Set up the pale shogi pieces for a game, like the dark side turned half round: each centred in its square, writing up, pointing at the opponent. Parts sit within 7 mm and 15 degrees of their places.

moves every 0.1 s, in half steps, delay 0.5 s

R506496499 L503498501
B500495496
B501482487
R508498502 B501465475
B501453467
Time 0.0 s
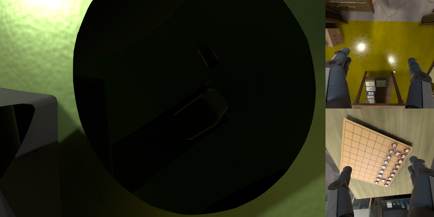C518 R516533512500600500413500549126t500425646i512574647m488574647e576447490 L505534263500600500587500451126t500575645i512426647m488426647e557481326

B500450465
B501455469
B501469478
B500487490
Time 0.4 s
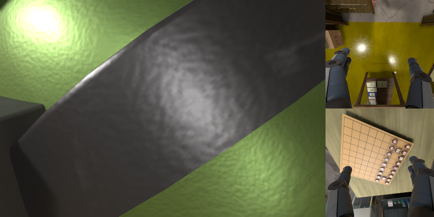C518 R520533518501600501414500551126t500425646i512574647m488574647e578446494 L503535269501600501586500449126t500575645i512426647m488426647e557481330

hold
hold
hold
hold
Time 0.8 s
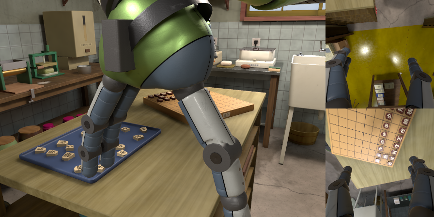C518 R543534550500600499419500559126t500425646i512574647m488574647e597446517 L503532304500600499581500441126t500575645i512426647m488426647e561481356

hold
hold
hold
hold
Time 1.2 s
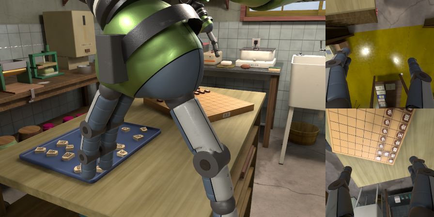C518 R543533547501600501420500559126t500425646i512574647m488574647e600445520 L501535301501600501580500441126t500575645i512426647m488426647e560480359

hold
hold
hold
R504494505500500503500 L504494505t500499500i500501500m500501500
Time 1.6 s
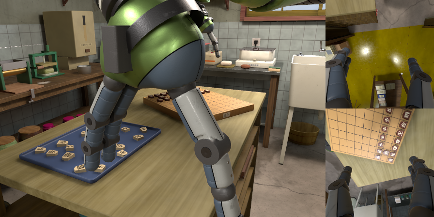C518 R545534551500600500420500560126t500425646i512574647m488574647e600445521 L502533305500600500580500440126t500575645i512426647m488426647e561481360

R478474521507500512500 L496492511501498504500t500491500i500509500m500509500
R452454533512502523500 L481496514502496509500t500488500i500512500m500512500
R456456531512502523500 L460502527502494516500t500489500i500511500m500511500
R477474520508502514500 L444510542503490520500t500489500i500511500m500511500
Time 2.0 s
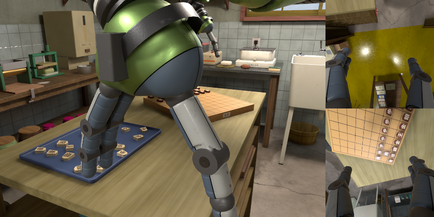C518 R544533549500600500420500560126t500425646i512574647m488574647e600445520 L501534303500600500580500440126t500575645i512426647m488426647e561480360

R495490514505502506500 L427514562508486527500t500489500i500511500m500511500
R504494515504502505500 L414516582510480530500t500489500i500511500m500511500
R506496518501504504500 L408514597514476532500t500497500i500502500m500502500
R509496518501504504500 L406514608517474532500t500486500i500510500m500510500
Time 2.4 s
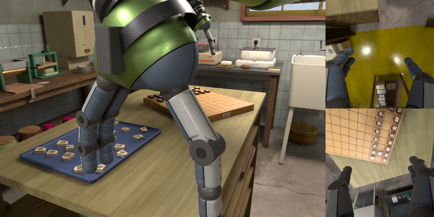C518 R538529553492600504420491560126t500425646i512574647m488574647e601447520 L499533305497600501581503442112t500565646i512436647m488436647e560480360

R507496520501504504500 L411510612520470533500t500499500i500501500m500501500
R508496517502502503500 L416508615522468529500t500486499i500511500m500511500
R506494515502502503500 L423504618524466525500t500503500i500499500m500499500
R506494515502502503500 L430502620526466521500
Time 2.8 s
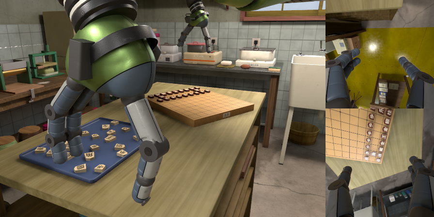C518 R536527556488599507421486560126t500425646i512574647m488574647e602449520 L488536314484599503584515448089t500554646i512448647m488448647e558480362

R506494518504504505500 L437502622528466517500t500506500
R506496518 L446500625530464513500
R506496518502504503500 L455498626532464509500
R506494518502504503500 L463498628532462503500
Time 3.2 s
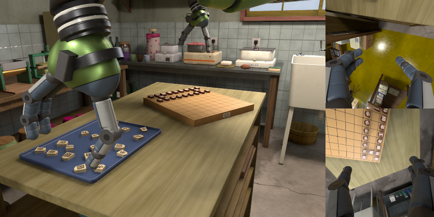C518 R536526560486599509423484562126t500425646i512574647m488574647e603450521 L469538336463593509587537468071t500543646i512455647m488455647e555479367

R508494517502504503500 L470496627533464500500
R508494517504502505500 L478496627534464495500
R508494517502502506500 L486496628534464489500
R508494517 L494496629535464486500
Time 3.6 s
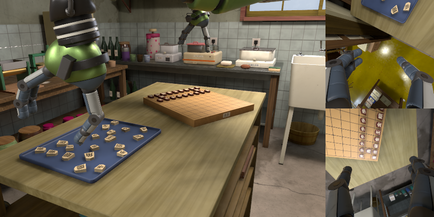C518 R536526563484598510425481563126t500425646i512574647m488574647e604450522 L457539357452587514587549494079t500549646i512452647m488452647e552479373

R508494517502504503500 L503494630534464482500
R509494518502504503500 L510492630533466478500
R509494518502504503500 L516492628532468473500
R508494517502502503500 L520490620531470472500
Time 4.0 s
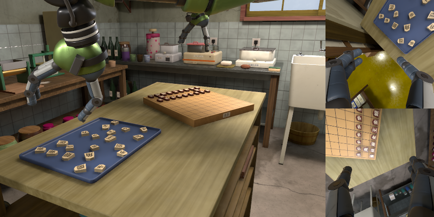C518 R536525566482598512426478564126t500425646i512574647m488574647e605450524 L452539379449584520586546523079t500549646i512452647m488452647e551478379

R507494512502502503500 L524490605527476472500
R507496510502502503500 L526490588522480476500
R508496507 L523492568516486481500
R506496505 L519494548512490486500
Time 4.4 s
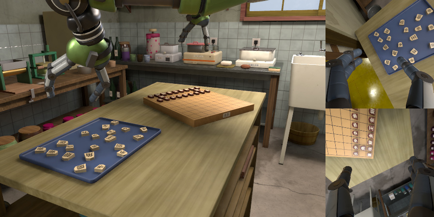C518 R537525569480597514428476565126t500425646i512574647m488574647e606450525 L452538402454585526582529549079t500549646i512452647m488452647e549478384

R507496502 L512494529508494491500
L508496514
L505496506
hold
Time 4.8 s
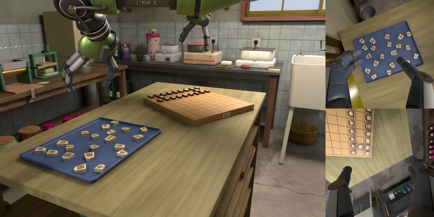C518 R537524572479597515429474566126t500425646i512574647m488574647e607450526 L455537420464587533577508564080t500549646i512452647m488452647e548477390

L504498502500500500500
hold
hold
hold
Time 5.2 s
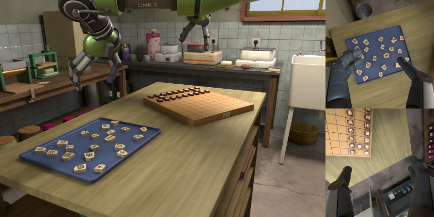C518 R537524573479596516430474566126t500425646i512574647m488574647e607450526 L457537426467588535574501567080t500549646i512452647m488452647e548477391

hold
L504496499
L506494498
L507494500
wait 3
L509506498500498500500
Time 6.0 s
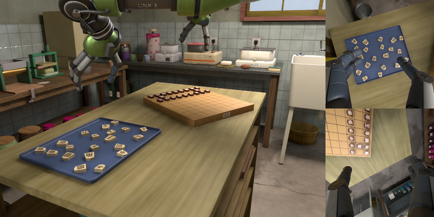C518 R537524573479596516430474566126t500425646i512574647m488574647e607450526 L457537426468588535574501567080t500549646i512452647m488452647e548478391

L514516495500496500500
L526532491498492501500
L535546486498490501500
L548566484497486502500
L556580481497482502500
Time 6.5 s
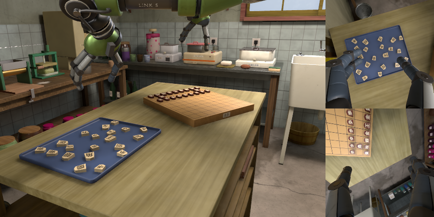C518 R537524573479596516430474566126t500425646i512574647m488574647e607450526 L458536426468588535574501567080t500549646i512452647m488452647e549478391

L562590479497478502500
L562590476497478502500
L556582478497480502500
L548570481497484502500
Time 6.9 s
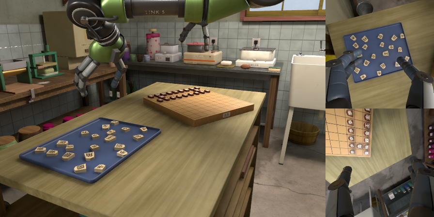C518 R537524573479596516430474566126t500425646i512574647m488574647e607450526 L461541425466588534572501570080t500549646i512452647m488452647e553481391

L538552487498488504500
L528536491497492502500
L516520495498494501500
L510510497
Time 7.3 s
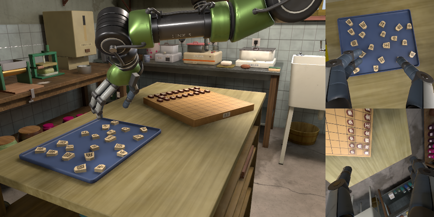C518 R537524573479596516430474566126t500425646i512574647m488574647e607450526 L470556421462588528563503577080t500549646i512452647m488452647e565489390

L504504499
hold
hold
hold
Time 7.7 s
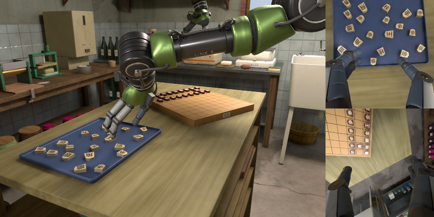C518 R537524573479596516430474566126t500425646i512574647m488574647e607450526 L477567418458588523557505582080t500549646i512452647m488452647e573492390

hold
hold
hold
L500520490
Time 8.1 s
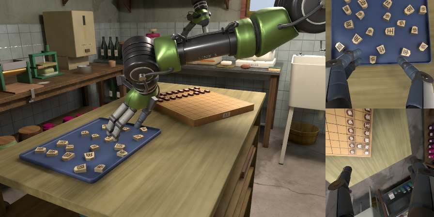C518 R537524573479596516430474566126t500425646i512574647m488574647e607450526 L478569418458588522555506583080t500549646i512452647m488452647e574493390

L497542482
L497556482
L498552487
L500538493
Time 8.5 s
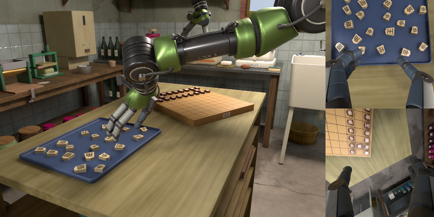C518 R537524573479596516430474566126t500425646i512574647m488574647e607450526 L478569418458588522555506583080t500549646i512452647m488452647e574493390

L505524496
L510510497
L522502496
L536498491
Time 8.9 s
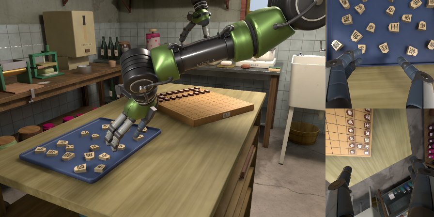C518 R537524573479596516430474566126t500425646i512574647m488574647e607450526 L477574416458588522556505583080t500549646i512452647m488452647e571491389

L550498487
L570498480
L583498478
L595498474
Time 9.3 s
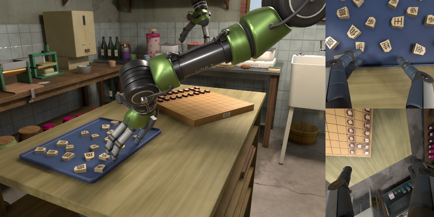C518 R537524573479596516430474566126t500425646i512574647m488574647e607450526 L477580415458588522555505583080t500549646i512452647m488452647e568490389

L600498473t500501500
L601500472t500501499
L601500472
L601500472
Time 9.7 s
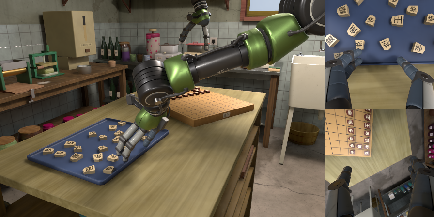C518 R537524573479596516430474566126t500425646i512574647m488574647e607450526 L484580413458588522555506583079t500548646i512452647m488452647e577493388

L601498472t500501500
L598498471
L594498472
L582500476
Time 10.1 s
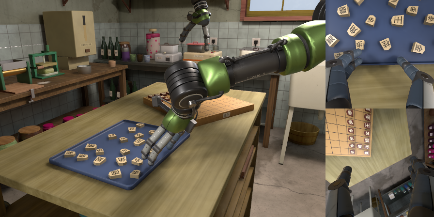C518 R537524573479596516430474566126t500425646i512574647m488574647e607450526 L503580407458588522555505583080t500549645i512452647m488452647e595498388

L570500480
L552500486
L540500490
L524500492
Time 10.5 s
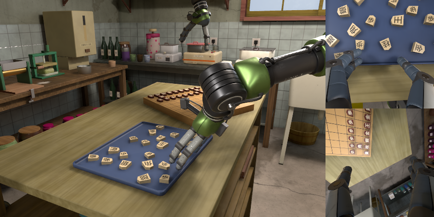C518 R537524573479596516430474566126t500425646i512574647m488574647e607450526 L520580402458588522555506583080t500549645i512452647m488452647e611499390

L514498495
L503492498
L498482501t500500501
L497468500
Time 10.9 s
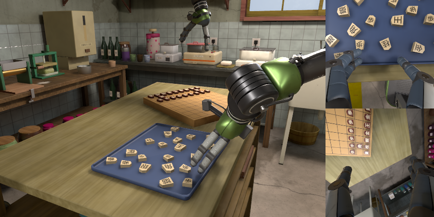C518 R538524573479596516430474566126t500425646i512574647m488574647e607450526 L531580400458588522555505583080t500550645i512452647m488452647e622498393

L500460500t500499500
L500464500
L500476500
L500488500
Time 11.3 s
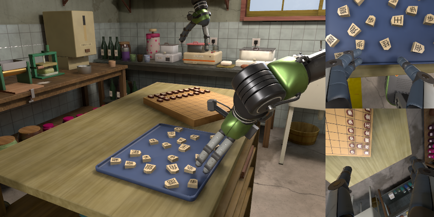C518 R537524573479596516430474566126t500425646i512574647m488574647e607450526 L533579399458588522555506583081t500550645i512452647m488452647e624497394

L502494499
hold
hold
hold
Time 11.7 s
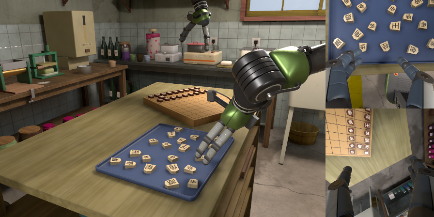C518 R537524573479596516430474566126t500425646i512574647m488574647e607450526 L533573399458588522555506583080t500549646i512452647m488452647e626497395

hold
hold
L499500498
hold
hold
L502500499
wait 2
